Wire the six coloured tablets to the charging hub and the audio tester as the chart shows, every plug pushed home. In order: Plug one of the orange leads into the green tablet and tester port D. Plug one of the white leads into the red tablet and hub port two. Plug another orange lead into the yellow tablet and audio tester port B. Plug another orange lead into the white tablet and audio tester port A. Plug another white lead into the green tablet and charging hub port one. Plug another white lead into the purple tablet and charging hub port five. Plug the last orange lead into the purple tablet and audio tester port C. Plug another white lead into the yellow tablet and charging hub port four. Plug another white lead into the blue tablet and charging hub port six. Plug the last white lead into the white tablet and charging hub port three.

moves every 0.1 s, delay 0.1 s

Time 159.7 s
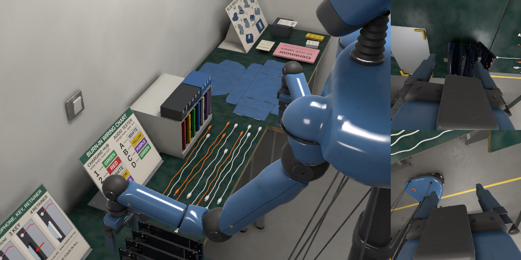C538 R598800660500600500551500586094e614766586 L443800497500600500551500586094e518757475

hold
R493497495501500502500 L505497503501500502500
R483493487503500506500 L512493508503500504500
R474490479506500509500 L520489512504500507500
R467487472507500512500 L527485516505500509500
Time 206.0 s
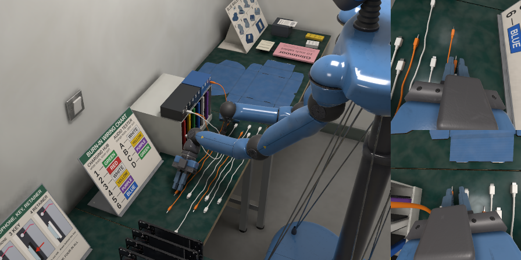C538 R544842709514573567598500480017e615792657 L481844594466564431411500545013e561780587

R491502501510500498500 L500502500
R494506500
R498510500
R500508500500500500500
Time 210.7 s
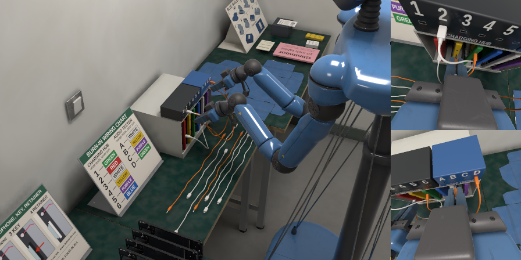C538 R520790703430564532541500591008e625795660 L503807665431565532541500591008e585792581

hold
hold
hold
hold
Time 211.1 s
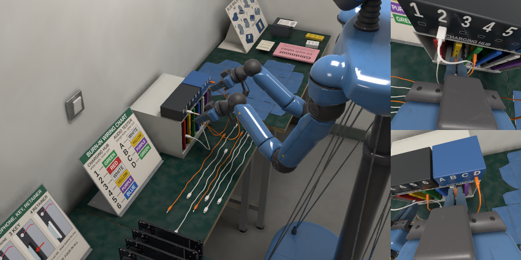C538 R520790702430564532541500591008e624795660 L503807665430564532541500591008e585792582

hold
hold
hold
hold
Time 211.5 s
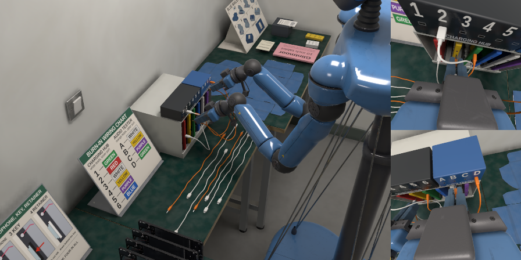C538 R520790702430564532541500591008e624795660 L503807665430564532541500591008e585792581

hold
hold
hold
hold
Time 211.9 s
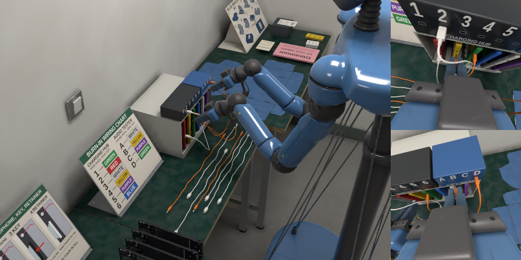C538 R520790702430564532541500591008e624795660 L503807665430565532541500591008e585792581

hold
hold
hold
hold
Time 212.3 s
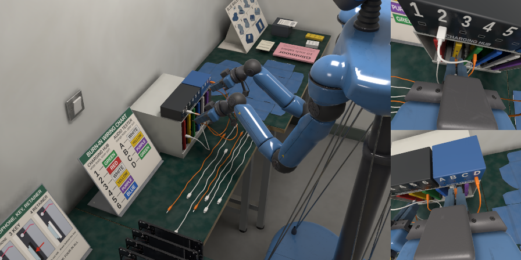C538 R520790702430564532541500591008e624795660 L503807665430565532541500591008e585792581

hold
hold
hold
R496500501 L496499501
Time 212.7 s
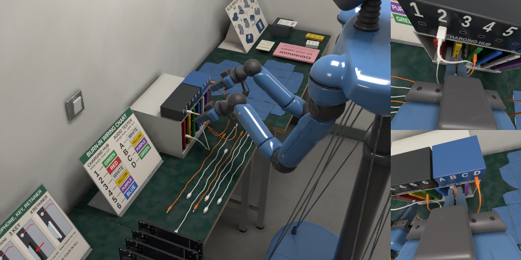C538 R520790702430564532541500591008e624795660 L503807665430564532541500591008e585792581

R493500503 L492499503
R492500504 L492500504
R493500503 L493500504
R496500502 L496499502
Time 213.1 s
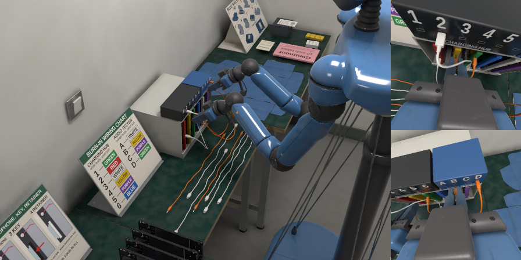C538 R517790704430564532541500591008e622794661 L500807666431565532541500591008e583791583

R498500502500500500500
hold
hold
R498500501
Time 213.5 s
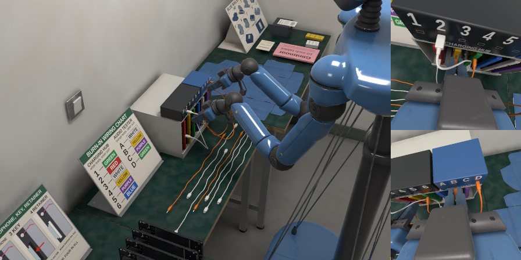C538 R517790704430565531541500591008e621794661 L499807666431565532541500591008e583791584

hold
L498500501500500501500
R495500502501501502500 L495500502501500502500
R493500504501501503500 L493500503502500503500
R492499504502500504500 L492499504502500504500
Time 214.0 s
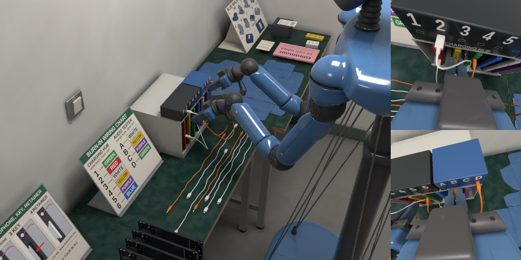C538 R517790704430564532542500591008e621794661 L499807666430564532541500591008e583791584

R491499505502500504500 L491499504501500504500
R489499506502500505500 L489499505502500505500
R488498506502500505500 L488498506
L490499505502500503500
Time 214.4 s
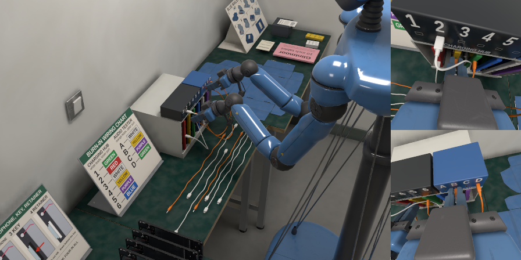C538 R515790705427561533542501591008e622794661 L498807667428561533541500591008e583791584

R492499504
hold
hold
R496499502 L495499502
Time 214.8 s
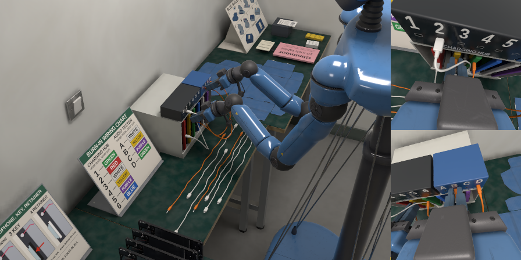C538 R515790705427560533542501591008e622794661 L497807667427560533541500591008e583791584

R500499500501500501510 L499499500500500501510
R500499500501500501509 L499499500500500501509
L499499500
hold
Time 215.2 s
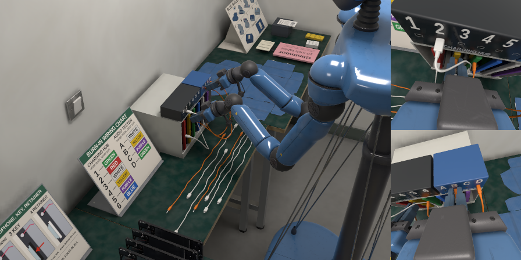C538 R515790705427559533542500591008e623795660 L497807667427560533541500591015e583791583

R500500500
R500501500500500500500
hold
hold
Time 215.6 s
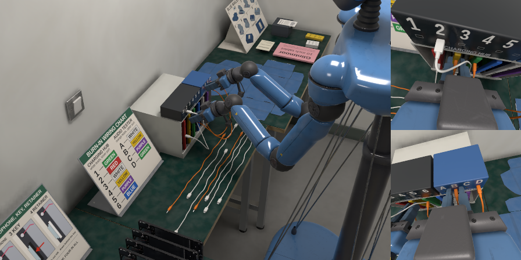C538 R515790705427559534542500591017e623795660 L497807667427559533541500591017e583791583

hold
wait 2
L501500500
hold
hold
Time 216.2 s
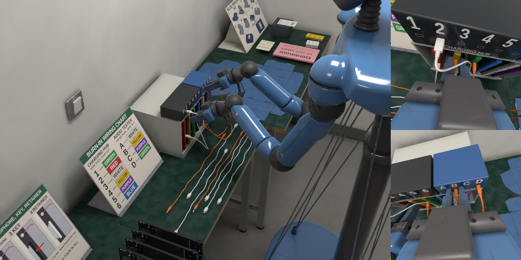C538 R515790705426559534542500591017e623795660 L497807667426559533541500591017e583791583

hold
R509495496499500498500 L510494496499500497500
R518491492498500495497 L521490490498500495495
R527492487498500496500 L532492485498500496500
R534496484498500497500 L540496481
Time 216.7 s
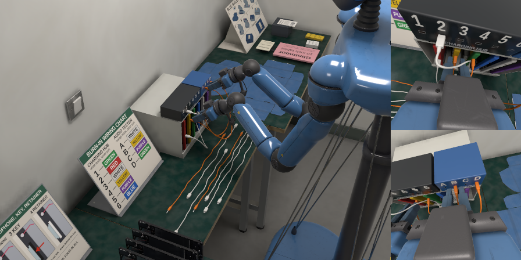C538 R519788703429562533542500591017e624795660 L502805665429562533541500591017e585792582

R538501482499502498500 L545498479500500499500
R538507481500505498500 L544500476500499499500
R533515482499509498500 L535504470499494500500
R527522484498512498500 L523508465499488500500
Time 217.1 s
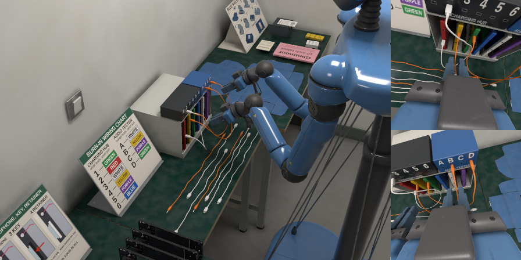C538 R535789695432565534545500589014e636798655 L521804656430564532541499591012e594796571

R521526487498514497500 L508511464500485500500
R516527489498515497500 L495512465500483500500
R514528490498515497500 L489512466500482500500
R513527490498515498500 L487512467500482500500
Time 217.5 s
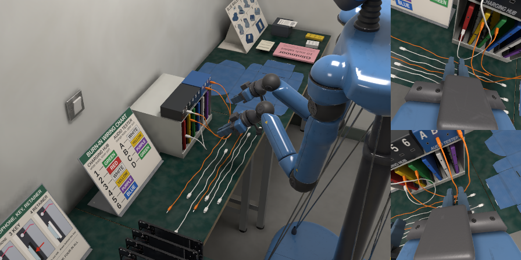C538 R545799689443568545563501578014e647799651 L526808640425564516521500598012e599798562

R514527490498515498500 L487511468499482500500
R514527490498515497500 L488511468499482500500
R513526491497515498500 L487511468500483500500
R511525491496515498500 L485511469500483500500
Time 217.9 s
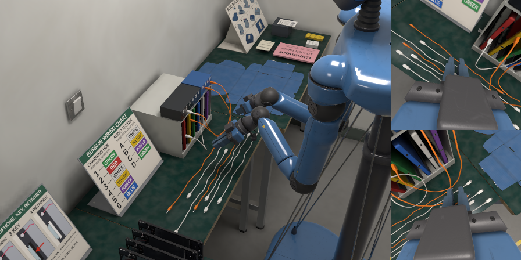C538 R551812685457571555579500561014e651798651 L520813626424564495493500600012e599798560

R509524492496515498500 L484511468500482500500
R506523494496514498500 L482510468500482500500
R505523496496514498500 L480510468499483500500
R503523497496515498500 L478510469499483500500
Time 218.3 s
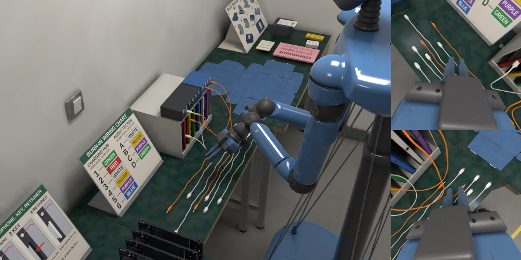C538 R555823681472575559591501542014e649799651 L513818612428564475467500594012e598798561

R501522497495515498500 L475510469500483500500
R500520497495514498500 L473510469500483500500
R499519499495514499500 L470510468500482500500
R496518500495515500500 L468510468500482500500
